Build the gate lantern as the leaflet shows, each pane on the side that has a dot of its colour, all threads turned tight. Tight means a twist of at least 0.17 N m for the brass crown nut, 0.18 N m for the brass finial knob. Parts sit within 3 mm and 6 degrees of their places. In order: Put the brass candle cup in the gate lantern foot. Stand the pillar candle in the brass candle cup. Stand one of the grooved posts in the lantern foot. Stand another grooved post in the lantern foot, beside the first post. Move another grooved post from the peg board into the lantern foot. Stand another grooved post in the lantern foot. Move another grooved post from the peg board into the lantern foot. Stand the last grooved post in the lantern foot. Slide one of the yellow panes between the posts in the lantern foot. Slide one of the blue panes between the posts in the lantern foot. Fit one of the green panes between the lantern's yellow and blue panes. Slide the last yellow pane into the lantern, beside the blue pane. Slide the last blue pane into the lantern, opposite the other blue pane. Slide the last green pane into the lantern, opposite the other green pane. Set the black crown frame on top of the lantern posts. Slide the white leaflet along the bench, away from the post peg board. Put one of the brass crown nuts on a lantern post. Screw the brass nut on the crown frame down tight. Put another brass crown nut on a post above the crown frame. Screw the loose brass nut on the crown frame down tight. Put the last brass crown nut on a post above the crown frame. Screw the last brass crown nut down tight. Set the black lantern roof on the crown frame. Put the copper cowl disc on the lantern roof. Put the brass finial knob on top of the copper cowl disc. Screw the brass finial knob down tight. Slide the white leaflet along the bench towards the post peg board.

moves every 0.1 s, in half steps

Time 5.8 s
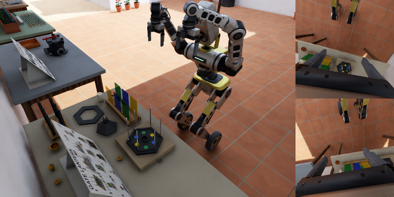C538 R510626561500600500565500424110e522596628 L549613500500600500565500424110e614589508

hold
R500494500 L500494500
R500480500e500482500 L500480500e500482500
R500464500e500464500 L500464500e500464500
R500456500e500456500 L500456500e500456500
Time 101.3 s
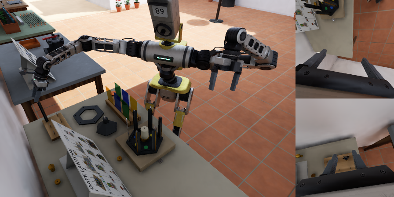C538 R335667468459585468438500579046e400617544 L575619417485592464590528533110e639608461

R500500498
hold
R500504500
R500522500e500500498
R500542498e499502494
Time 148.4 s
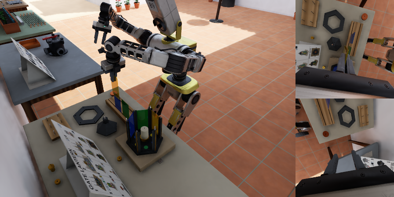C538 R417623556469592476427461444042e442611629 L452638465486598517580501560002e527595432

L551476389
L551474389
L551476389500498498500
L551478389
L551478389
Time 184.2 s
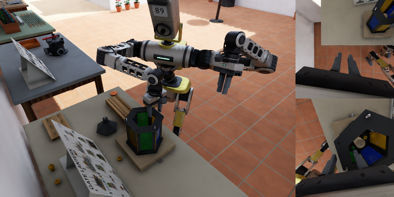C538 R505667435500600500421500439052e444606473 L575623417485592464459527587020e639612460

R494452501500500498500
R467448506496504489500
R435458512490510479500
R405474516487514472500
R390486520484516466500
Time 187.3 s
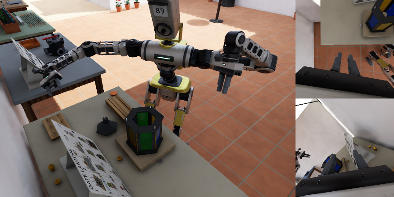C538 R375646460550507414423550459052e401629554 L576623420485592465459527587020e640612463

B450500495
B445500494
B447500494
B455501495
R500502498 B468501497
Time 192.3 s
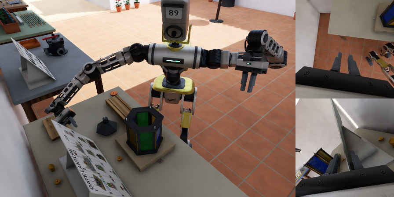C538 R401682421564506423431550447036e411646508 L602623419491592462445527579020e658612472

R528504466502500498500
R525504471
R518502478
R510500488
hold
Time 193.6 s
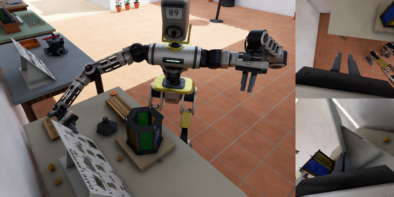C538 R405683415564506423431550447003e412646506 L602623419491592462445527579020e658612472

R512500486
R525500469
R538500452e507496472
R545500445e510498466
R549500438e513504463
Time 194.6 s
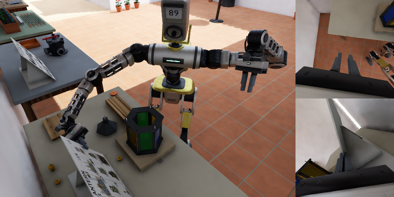C538 R425683389564506423431550447003e419648490 L602623419491592462445527579020e658612472

R538500450
R526500465
R513500483
R505500495
hold
hold
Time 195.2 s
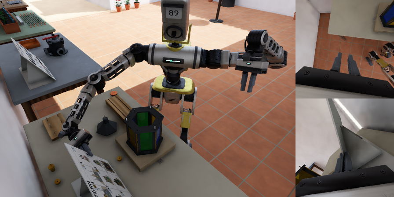C538 R431683382564506423431550447003e423650484 L602623419491592462445527579020e658612472

R502500500502500500533
hold
hold
R498500500
R490500510
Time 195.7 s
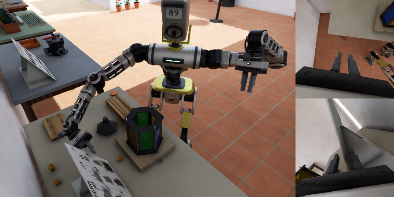C538 R432683382564507423432551448036e423649484 L602623419491592462445527579020e658612472

R476498527
R467498541
R465496543
R474498533
R487498517
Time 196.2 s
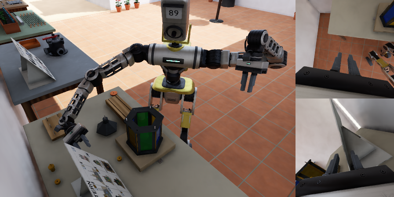C538 R424682391563507423431551448036e418648491 L602623419491592462445527579020e658612472

hold
hold
hold
R479502508503508506510
R454502517508516513500
R430500527513526518500
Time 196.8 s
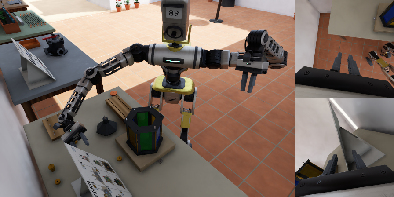C538 R421682392560510421428550451046e415646496 L602623419491592462445527579020e658612472

R415502536518534521500
R397502546523540524500e467446573
R385502550527544525500
R382502553531546523500
R382502555531546523500
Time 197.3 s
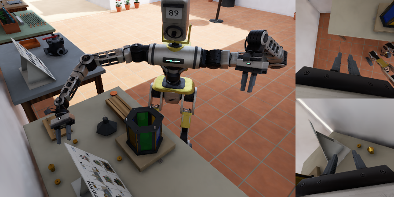C538 R392683404521540411407537495046e408633514 L602623419491592462445527579020e658612472

R382502555532544520500
R386502554532544518500
R388502555534544516500e500450498 Le500500500
R389500557533544514500e501454484
R394498554533542512500e504466479
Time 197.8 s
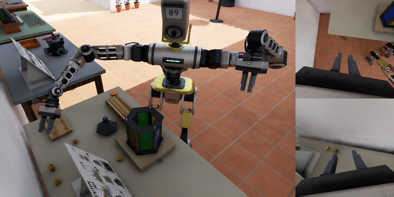C538 R364683418482563424408518536046e407621518 L602623419491592462446527579020e658612472

R404500550530540509500e503486473
R422498541526532507500e503496473
R443500533519524505500e502502475
R467502520513514502500e503500481
R489502506506506501500e500504490
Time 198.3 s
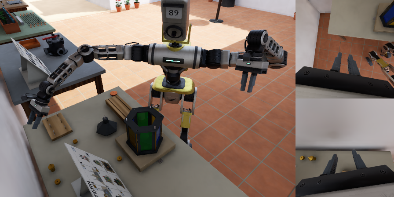C538 R343683430458575449423500564046e408620512 L602623419491592462445527579020e658612472

Re502500500
R500500500
hold
R500500500
B499500507
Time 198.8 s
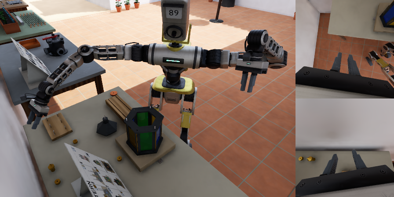C538 R343682429458575450423500564046e408620512 L602623419491592462445527579020e658612472

B499500521
R502500498 B499500539
R503500495 L502500500 B499500553
L502500502 B499500562
R502498498 L502500502 B499500566
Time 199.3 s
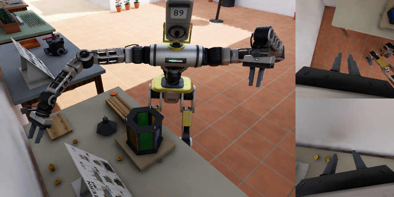C538 R359683401466575444414500552046e411620492 L617623431497592461434527570020e664612491

B498500566
R500500500 B498500559
B499500548
B500500533
R498502500 L498500498 B500500515
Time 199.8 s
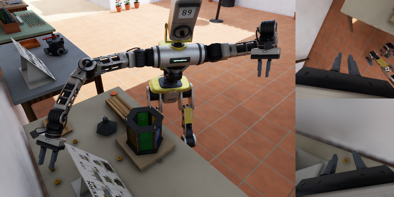C538 R386682370477575438406500535046e420620468 L634623448504592461422527556020e669612517

R495500505 L498500498
hold
R500500500
hold
hold
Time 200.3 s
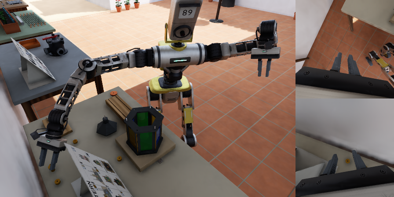C538 R388683368478575438406500533046e420620468 L634623449505592461421527555020e669612518

hold
R502522500
R502546502e503520493
R502568502e504534489
R502576502e509540484 Le500500498
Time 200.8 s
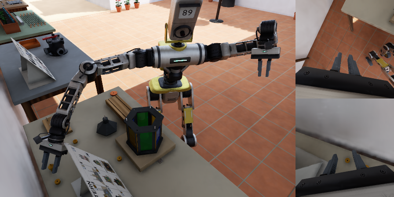C538 R388691369478575438406500533046e421624467 L634623449505592461421527555020e669612518

R504568499
R502552502
R502528502
hold
R500500500
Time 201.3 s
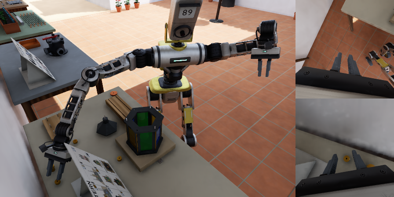C538 R389703369478575438406500533046e423629464 L634623449505592462421527555020e669612518

hold
R500504500
R502516500
R502532500
R500544498
R500546498
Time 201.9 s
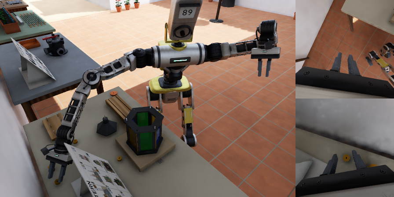C538 R389709368478575438406500533046e425633462 L634623449505592461421527555020e669612518

R500540500
R500528500498502500500
R500516500
hold
hold
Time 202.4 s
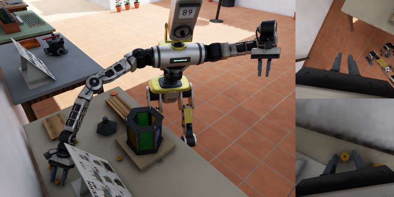C538 R389715368477575438406500534046e427638460 L634623449505592461421527555020e669612518

hold
R500500500500500500460
R500500500500500500460
R500500500500500500460
R500500500500500500490
R500500500500500500490
R500500500500500500490
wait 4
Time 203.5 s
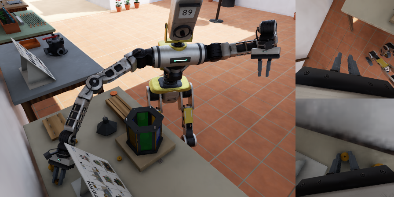C538 R389715368477575438406500534023e427638460 L634623449505592461421527555020e669612518

R500476500
R500450500
R498424500
R500408502
R500390500
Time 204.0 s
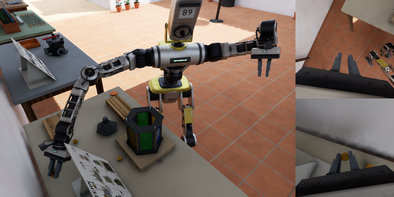C538 R389698368477575438406500534023e422628464 L634623449505592462421527555020e669612518

R502378500
R502376500
R504376501500498500500
R523382506502488500500
R545388510500478500500
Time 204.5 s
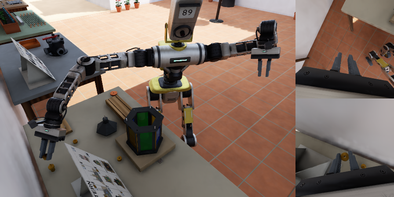C538 R392665369481575437404500529023e417619474 L634623449505592462421527555020e669612518

R562392515500470500500
R573400519500464500500
R592420522500456498500
R607442527500448498500
R620470533502440500500
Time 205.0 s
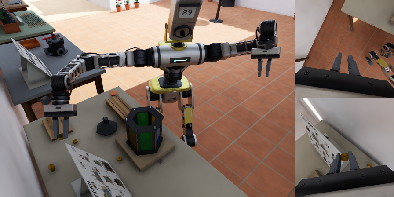C538 R412644375503575434400500496023e414618482 L634623449505592462421527555020e669612518

R629492537502436500500
R633502538500434498500
R633504538500434498500
R634504540502434498500
R632506543502434500500
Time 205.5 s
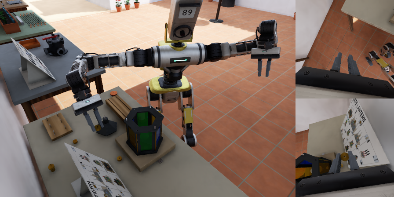C538 R447643385539575447419500441023e414620484 L634623449505592461421527555020e669612518

R632504543500434500500e510486476
R630504545500436498500e513480469
R628502545502436498500e519476458
R626504546502436498500e523476451
R625506546502436498500e530476444
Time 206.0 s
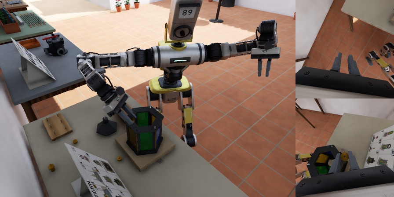C538 R484644399563575482473500404023e418614474 L634623449505592461421527555020e669612518

R620504545500436498500
R605512541500444500500
R585526533500454500500
R550538519500474498500
R520540509500490498500
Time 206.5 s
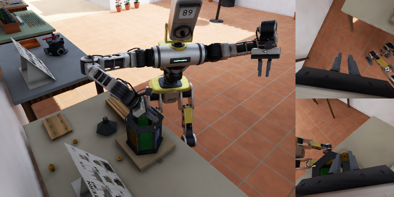C538 R506650407566575508512500401023e426612461 L634623449505592461421527555020e669612517

R502526502500498500500
R498510500
hold
hold
R500514500
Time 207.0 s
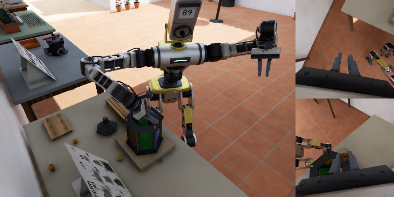C538 R506653407565575508513500401023e426613460 L634623449505592461421527555020e669612517

R500528500
R500532500
R498528500
R498522500
R500516500e500498500
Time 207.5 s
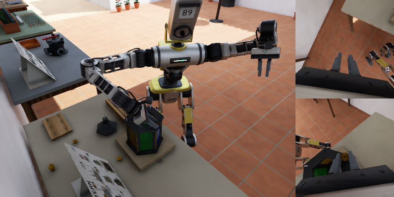C538 R506660407565575508513500401023e426615460 L634623449505592461421527555020e669612518

R500512500
R500510500
hold
hold
hold
R500506500
